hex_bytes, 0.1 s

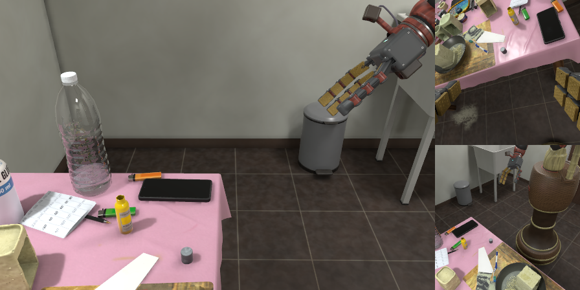R 206 320 642, -72 66 -21, 10 40 91, 132. Camera 595, -1 52 85, 100 1 0

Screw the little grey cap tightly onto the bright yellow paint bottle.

8117F98398017DD6E8155
